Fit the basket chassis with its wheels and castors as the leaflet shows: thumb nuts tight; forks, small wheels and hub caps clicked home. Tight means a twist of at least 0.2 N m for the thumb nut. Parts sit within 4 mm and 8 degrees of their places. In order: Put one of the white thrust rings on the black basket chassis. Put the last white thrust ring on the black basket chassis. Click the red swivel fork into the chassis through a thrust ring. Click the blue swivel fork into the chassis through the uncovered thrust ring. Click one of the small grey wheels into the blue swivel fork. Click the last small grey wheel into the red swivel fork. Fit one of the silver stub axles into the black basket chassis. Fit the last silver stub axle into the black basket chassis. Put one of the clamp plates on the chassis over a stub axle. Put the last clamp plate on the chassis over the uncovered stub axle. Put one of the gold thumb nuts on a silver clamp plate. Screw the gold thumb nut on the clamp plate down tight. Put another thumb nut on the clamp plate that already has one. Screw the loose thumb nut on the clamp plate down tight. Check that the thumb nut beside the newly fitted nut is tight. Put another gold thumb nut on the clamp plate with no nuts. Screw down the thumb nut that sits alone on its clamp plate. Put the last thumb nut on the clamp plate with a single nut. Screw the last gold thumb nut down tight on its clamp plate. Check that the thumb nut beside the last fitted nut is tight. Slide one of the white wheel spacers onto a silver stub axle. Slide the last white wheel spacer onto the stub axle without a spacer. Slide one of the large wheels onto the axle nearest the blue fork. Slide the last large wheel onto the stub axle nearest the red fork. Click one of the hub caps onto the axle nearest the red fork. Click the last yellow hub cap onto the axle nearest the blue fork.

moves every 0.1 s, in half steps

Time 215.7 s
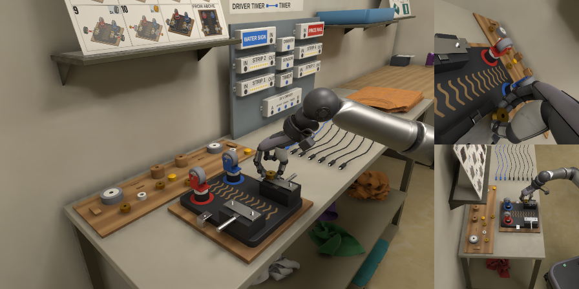C524 R528587405500600500413500550020t513524604i519555604m505557605r492534554e618570386

R499498498500502500500t500509498i500497500m500494498
R497498499500516500500r500500498
R497498499500530500500r500500498
R497498499500542500500t499510498i499497499m500493498r500500498
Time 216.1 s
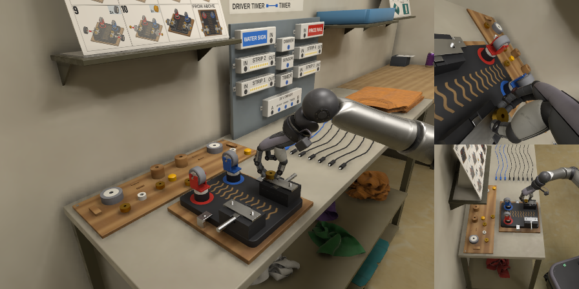C524 R528587405500600500418500557019t513524604i520554605m506556605r492534551e618569386

R497498499500548500500
R498498501500552500500t501510497r500500498
R500498500500554500500
R500498500502554499500t504511497m499493498r500500498
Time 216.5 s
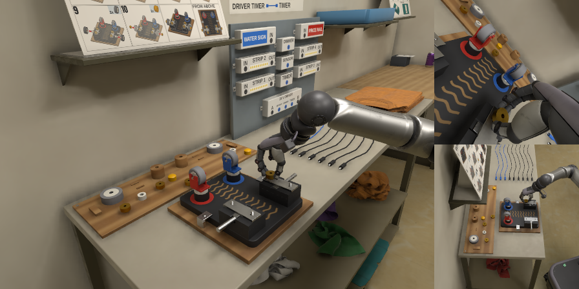C524 R528587405500600500434501575019t511524604i519554604m506556605r492534549e616566388

R500498500502552499500i500497500r500501498
R498498501502552499500t505513497i500496499m499491497
R500498500500552500500t505514496
R500500500500554500500t506515496i499496499m499490496r500501499
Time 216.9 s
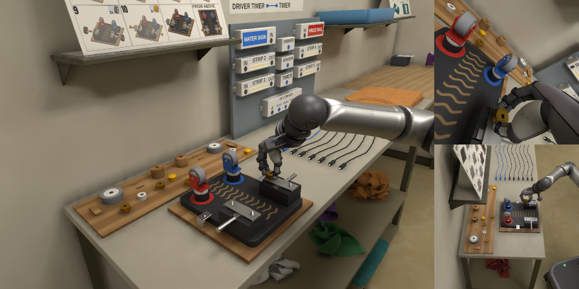C524 R528587405501600500460501592018t509524604i520552604m506556605r492535548e612559391

R500498500501554502500
R500498500500554500500t508515496m499489496
R500498500500554500500
R500498500502554499500t511516496
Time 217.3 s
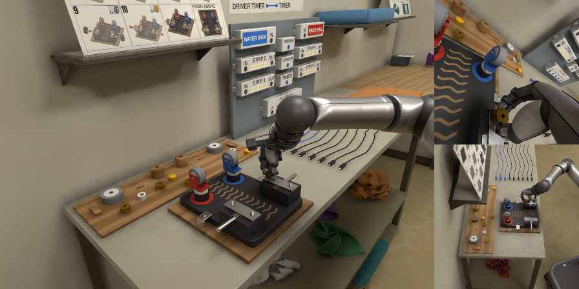C524 R528587406500600500484500599017t508525604i520552604m505557606r492536547e606551394

R500500500502552499500
R503500501502538499500
Rt513516495
R503498501500512500500
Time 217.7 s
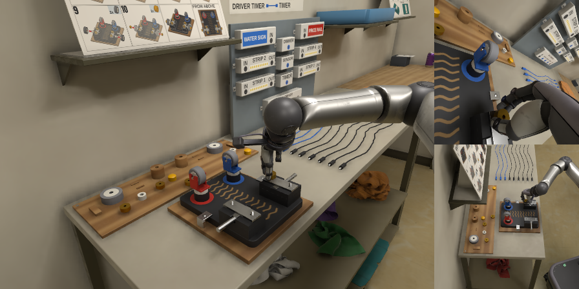C524 R527587406501600501507499600014t516527604i520550604m505557606r492536547e601545395

Rt504515495i499497499m499487495
R506498498
Rt498512496m499487495
Rt495509497m500491497
Rt494503499i500503501m500495498r500499502
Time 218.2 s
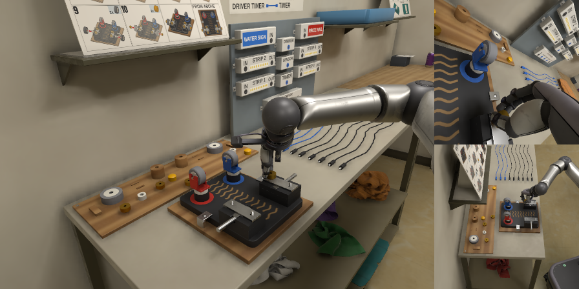C524 R527587406500600500509500600008t520531603i520548603m505555605r492536547e600544395

Rt493493501i500509502m500502500r500498505
Rt492485502i501514502m500507500r500499506
Rt492485501i500512501m500507500r500500506
Rt491486501i500507500r500500504
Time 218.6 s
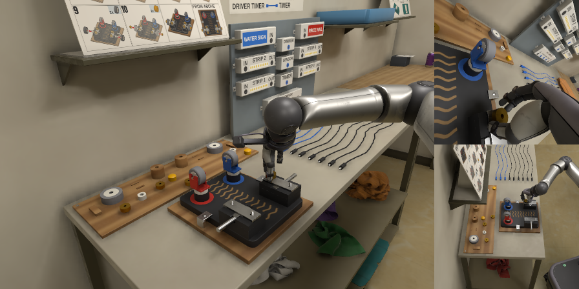C524 R528587406500600500509500600032t514518604i520562605m505562605r492535554e601545395

Rt497494500
Rt500499500r500499501
R496494498500496500500
R489470498500488500500
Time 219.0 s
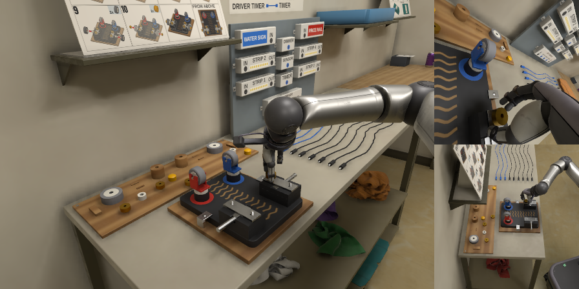C524 R528587406501600500508500600036t512515604i520563605m505563606r492534555e601545395

R474444498500476500500
R445432501500450500500
R416440504500426500500
R393462517500416500500
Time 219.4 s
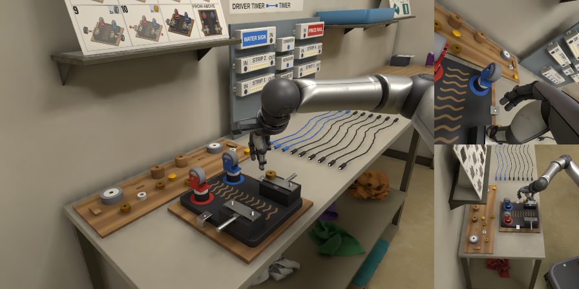C524 R519578406501600500481500598036t512515604i520563605m505563606r492534555e599541395

R382486529500416500500
R375510547500422500500
R371530559501430502500
R369544567501436502500
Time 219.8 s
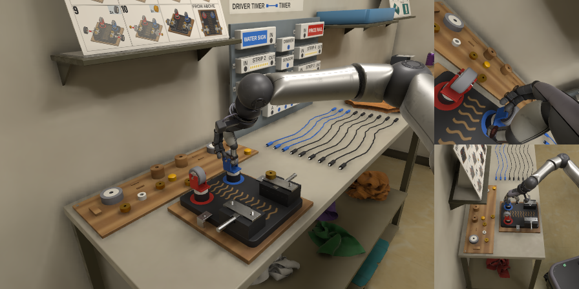C524 R500579413502600499443502582036t513515604i520563605m505563606r492534555e591534395

R368554573501440502500m500501500
R373560572501446502500
R381562567501452504500
R413566550501464504500
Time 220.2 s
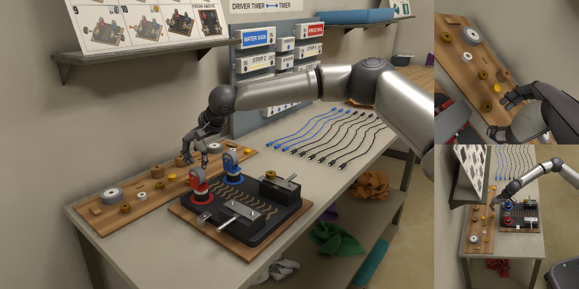C524 R481588424502600499422502563036t513515604i520563605m505564606r492534555e573532394

R445564530e443536498
R476548514502488503500
hold
hold
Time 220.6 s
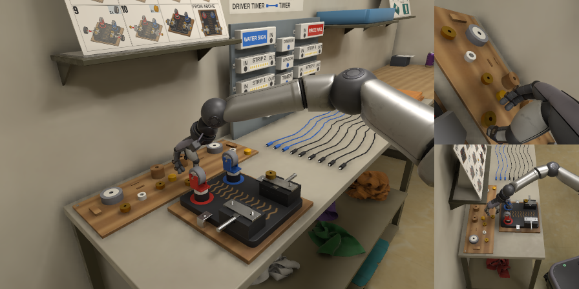C524 R476595427501600500418501557036t513515604i520563605m505564606r492534555e566536394

R499504498
hold
hold
R501512497
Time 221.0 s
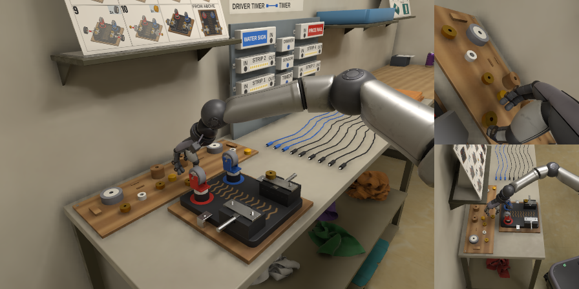C524 R476596427501600500417500556036t513515604i520563605m505564606r492534555e566537394

R503524498
R503536498
R503536498
R501526497
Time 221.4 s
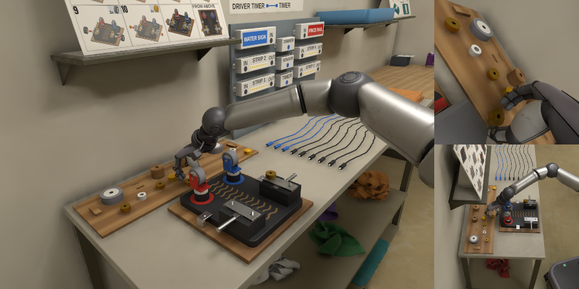C524 R476601427501600500418500557036t513515604i520563605m505564606r492534555e565538394

R501514497
hold
Rt500504500i500496500m500495500
Rt500505500i500495500
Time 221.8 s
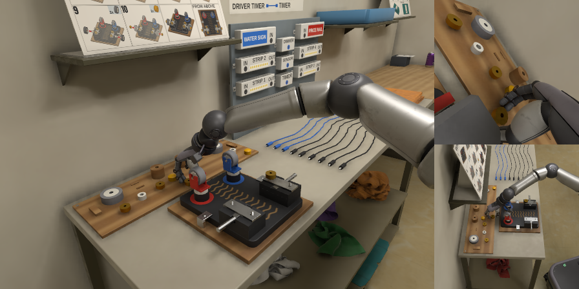C524 R476603427501600500418500557032t513517604i520561605m505562606r492534555e565539394

Rt500505500m500494500
Rt500504500i500495500m500494500
Rt500504500i500495500m500494500
Rt500504500i500495500m500494500
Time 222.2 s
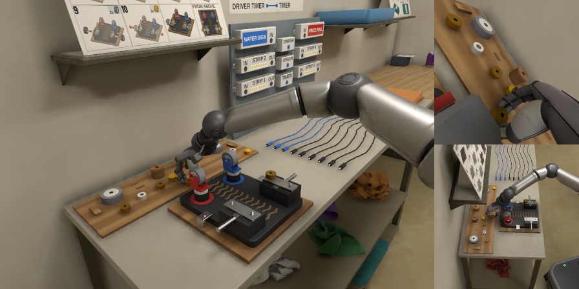C524 R476603427501600500418500557022t513521605i520555605m505555606r492534555e565539394

Rt500499500i500495500m500499500
Rt500503499i500499500m500498499
Rt501509498i499498499m500496498r500500499
Rt501513497i499497499m500495498r500500497
